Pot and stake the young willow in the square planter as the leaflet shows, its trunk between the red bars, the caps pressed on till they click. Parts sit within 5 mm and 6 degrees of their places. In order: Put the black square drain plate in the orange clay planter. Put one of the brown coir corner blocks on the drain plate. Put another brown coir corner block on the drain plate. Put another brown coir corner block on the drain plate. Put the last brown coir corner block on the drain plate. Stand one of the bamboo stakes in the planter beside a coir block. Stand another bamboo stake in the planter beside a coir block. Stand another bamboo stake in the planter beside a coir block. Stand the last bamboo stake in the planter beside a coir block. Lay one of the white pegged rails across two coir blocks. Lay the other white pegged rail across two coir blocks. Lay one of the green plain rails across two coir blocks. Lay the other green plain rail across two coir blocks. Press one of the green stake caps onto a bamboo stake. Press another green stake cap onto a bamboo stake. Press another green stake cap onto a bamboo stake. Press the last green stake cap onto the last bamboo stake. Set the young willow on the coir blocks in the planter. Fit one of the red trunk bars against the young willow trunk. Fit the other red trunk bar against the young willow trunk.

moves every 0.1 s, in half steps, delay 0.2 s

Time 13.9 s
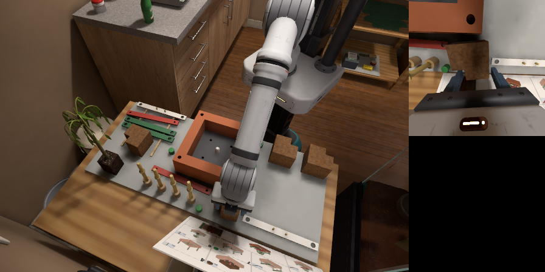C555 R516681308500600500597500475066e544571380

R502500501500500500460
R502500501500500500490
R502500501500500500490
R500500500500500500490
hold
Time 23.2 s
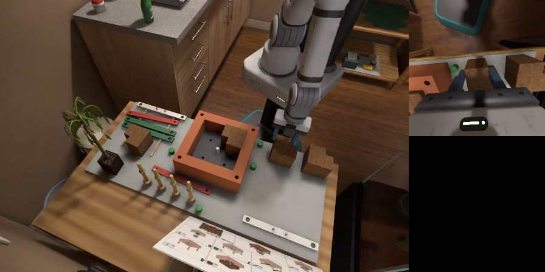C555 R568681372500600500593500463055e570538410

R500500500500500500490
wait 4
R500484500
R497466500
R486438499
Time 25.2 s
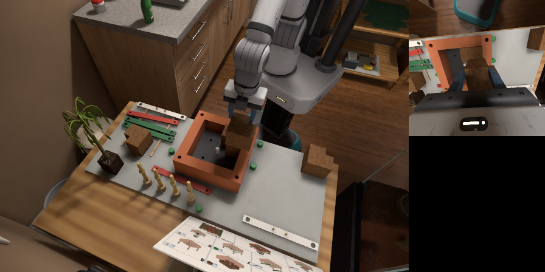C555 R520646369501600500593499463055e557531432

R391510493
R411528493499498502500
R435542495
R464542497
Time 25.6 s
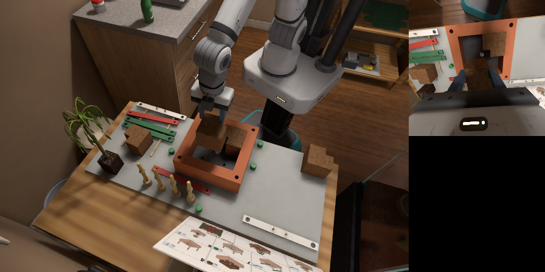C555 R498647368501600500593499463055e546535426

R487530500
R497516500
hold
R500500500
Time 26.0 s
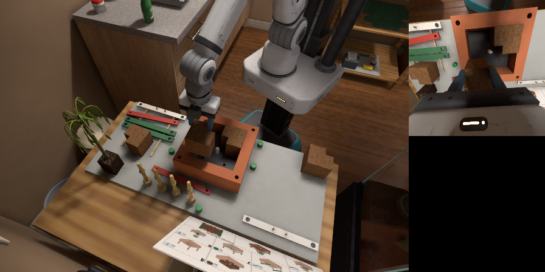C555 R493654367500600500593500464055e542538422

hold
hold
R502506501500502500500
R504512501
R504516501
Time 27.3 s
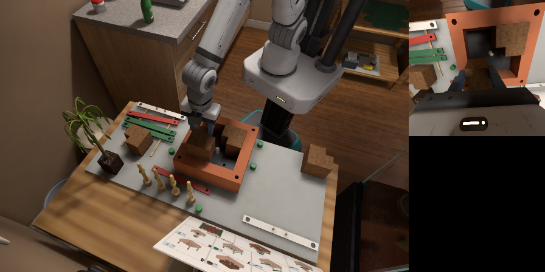C555 R494662367500600500593500463055e539541419

R497544500
R496542499
R497538498
R496526499
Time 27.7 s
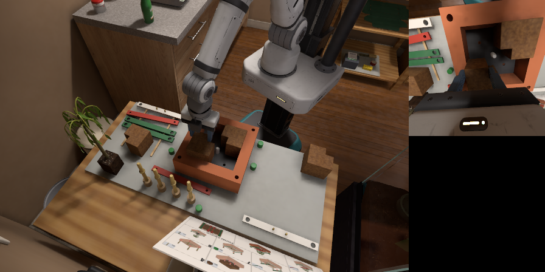C555 R493671367500600500593500463055e535545414

R496516499
R496508499
hold
hold
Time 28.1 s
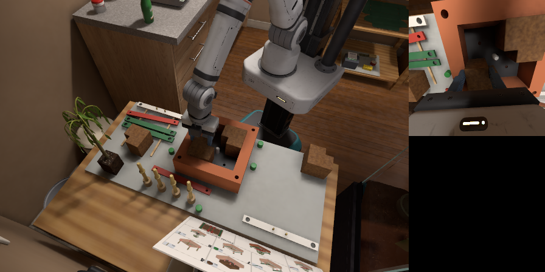C555 R493676367500600500593500463055e533547412

R500500500500500500500
hold
hold
hold
R500498500
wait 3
R500498500500500500510
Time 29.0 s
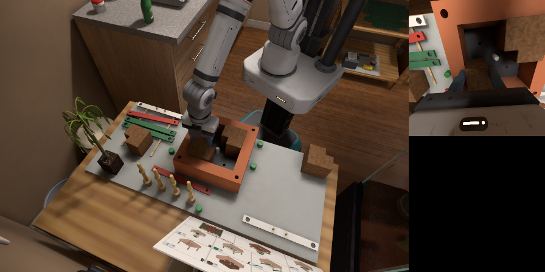C555 R493675367500600500593500463055e533547412

R500500500500500500508
hold
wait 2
R500492500
R497478500500500500503
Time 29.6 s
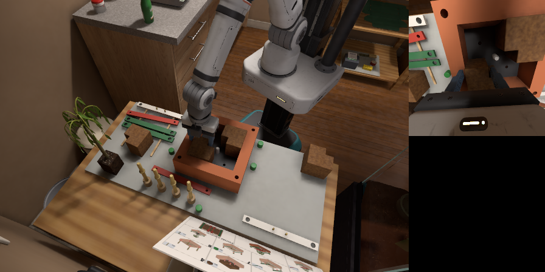C555 R493676367500600500593500463063e533547412

R489460501500504500500
R481444505500512500500
R460446509500530500500
R434456516500550500500
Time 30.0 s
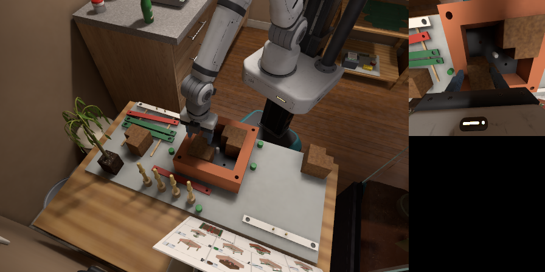C555 R491668367500600500591500459063e535544416

R414472521500564500500
R409484522500566500500
R410490520502566501500
R410494520502566501500
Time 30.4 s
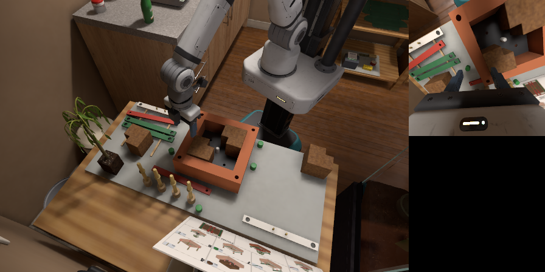C555 R475661371500600500567499426066e529545419

R409496522500568500500
R410498523500568500500
R409502522499566502500
R410504520500566503500
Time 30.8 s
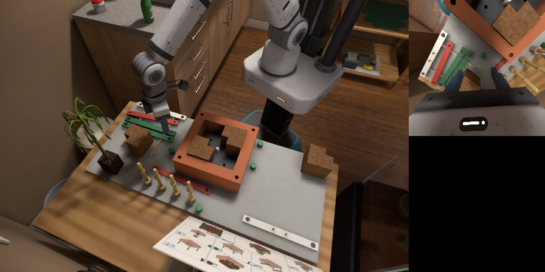C555 R456660376501600500525500403066e519551420

R411508522502566501500
R411514522500564500500
R421522519500558500500
R435528517499548502500
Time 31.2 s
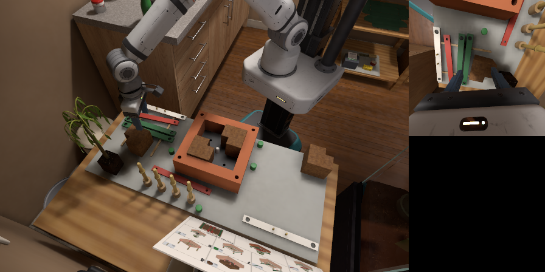C555 R438662381500600500478500403066e509560421

R458530510500532503500
R478526505499516502500
R492516501
R499506502500500500500
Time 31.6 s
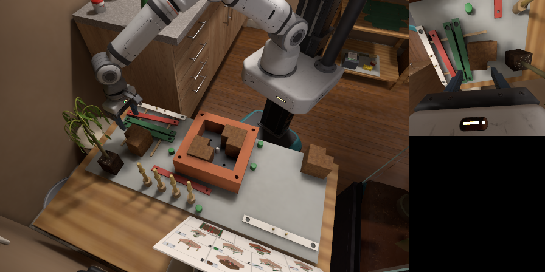C555 R428668383500600500454500411066e502567421

hold
hold
hold
R498508499
R497520498500498500500
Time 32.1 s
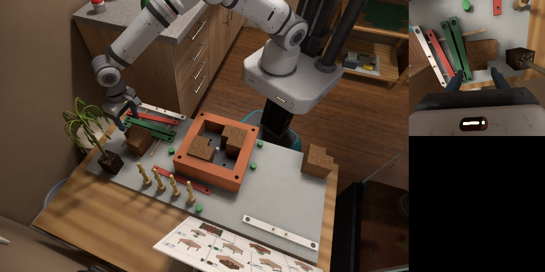C555 R428669383500600500454500411066e501568421

R497536498
R497544498500498500500
R498540499
R500532500
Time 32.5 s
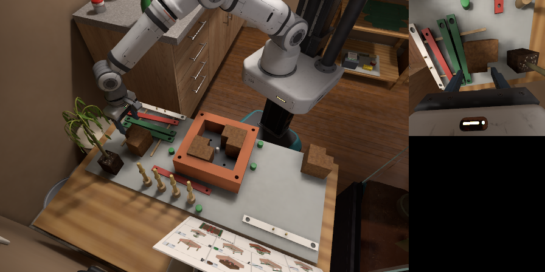C555 R427675383500600500455500411066e499571420

R500522500
R500518500
hold
hold
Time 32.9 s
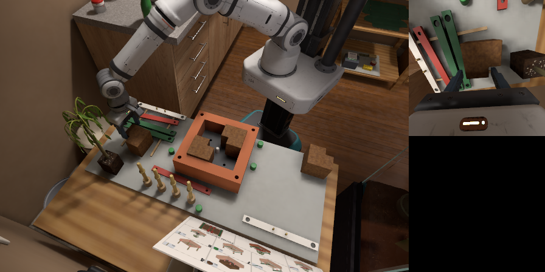C555 R427681383500600500455500411066e497574419

hold
R500500500500500500460
R500500500500500500460
R500500500500500500460
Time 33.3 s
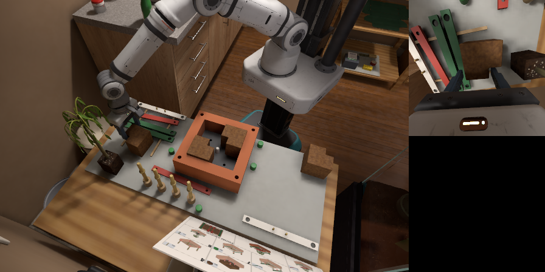C555 R427681383500600500455500411066e497575419

R502498501500500500460
R500498500500500500490
R500498500500500500490
R500498500500500500490
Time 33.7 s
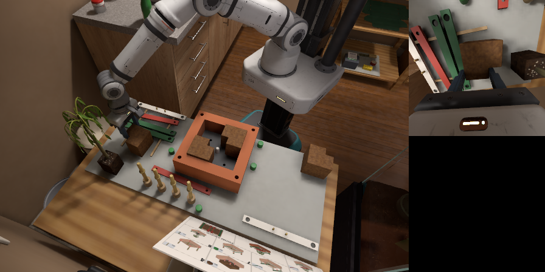C555 R427681383500600500455500411055e497574419

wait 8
R502484501
R504466501500498500500
R513438500500490500500
R527420498500482500500
R548412495500468500500
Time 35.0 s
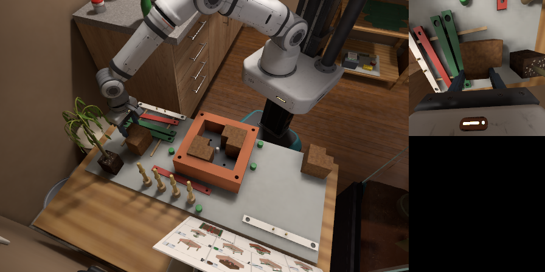C555 R427677383500600500456500410055e500571420

R570418492500454500500
R584432490500442500500
R594444491500436500500
R600458490501434498500
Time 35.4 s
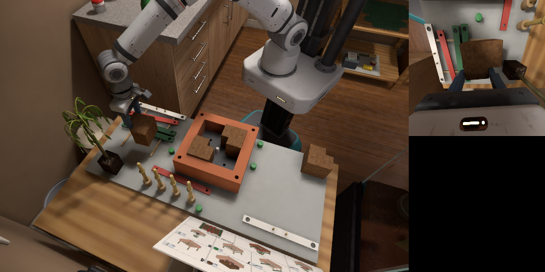C555 R438660381499600500481500402055e512556422

R601468488501432498500
R600476490500432497500
R600480490500432497500
R600484490500432500500
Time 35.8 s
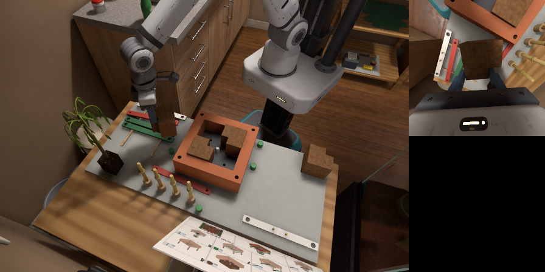C555 R459652379499600500529500404055e526544425

R601486488500432500500
R598492489501434498500
R594498491501436498500
R581508491500444497500
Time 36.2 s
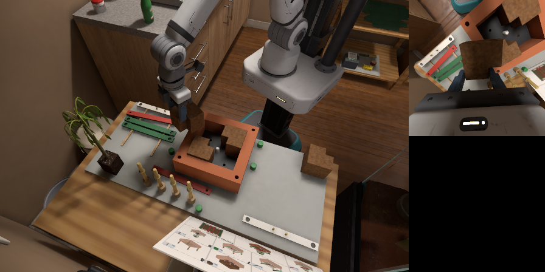C555 R480649376499600500571501429055e539537427

R566516494498456499500
R539522495500472500500
R520520498
R506512499501496498500
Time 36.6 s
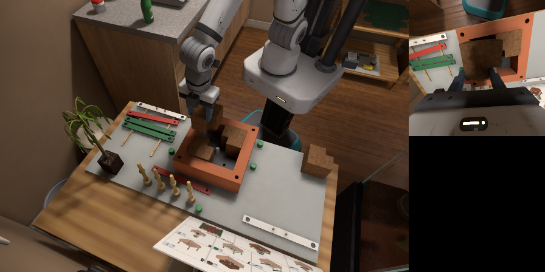C555 R495651375499600499592500460055e545535428

hold
hold
hold
hold
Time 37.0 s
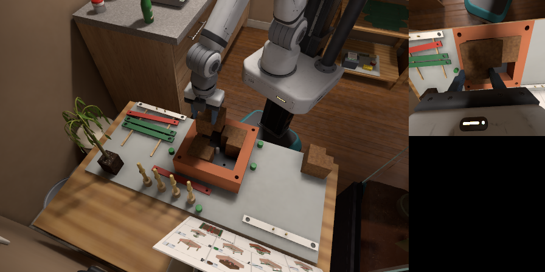C555 R496654374500600500593500463055e545535427

hold
R500506500
R500514500501502498500
R500518500
R500516500
R502514501
R502514501
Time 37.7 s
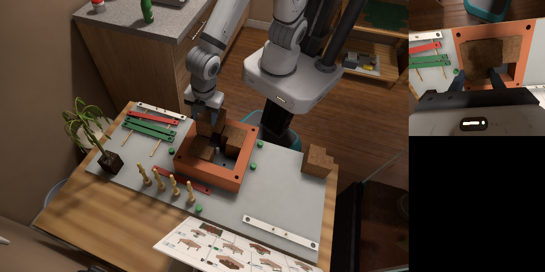C555 R496657374500600500593500462055e543537425

R500514500
R500516500
R502524501
R500536503
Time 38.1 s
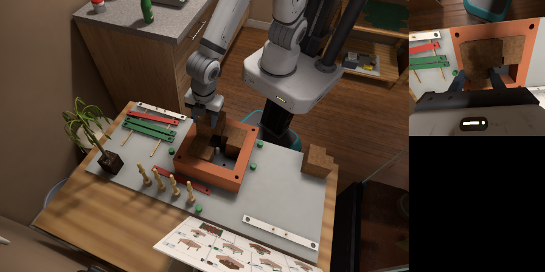C555 R496660374500600500593500462055e542538423

R499544502
R498546503
R499542504
R499536504
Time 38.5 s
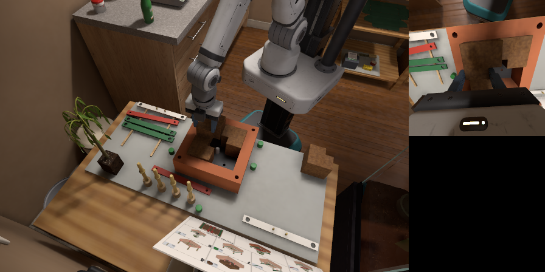C555 R496668374500600500593500462055e538541420

R499528504
R499518504
R499508504
hold
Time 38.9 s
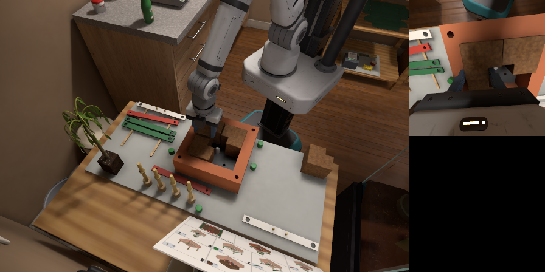C555 R496675375500600500593500463055e535543417

hold
R500498500500500500500
hold
hold
hold
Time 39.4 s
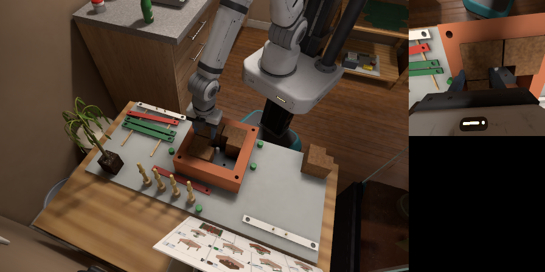C555 R496675375500600500593500463055e535544417

R499500502500500500510
R499500502500500500508
hold
R500498500
R502494501
